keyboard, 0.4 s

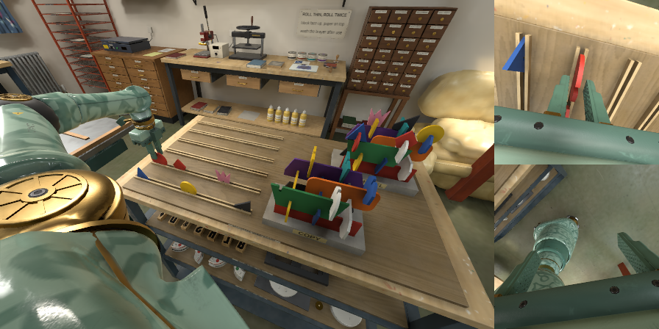R 412 227 -89, 0 100 0, 69 0 -72, 110. L -346 449 579, 0 100 0, 36 0 93, 22. Base. Head 46 41. Camera 519, 0 66 76, 100 0 0

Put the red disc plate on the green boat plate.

L> f6 w1
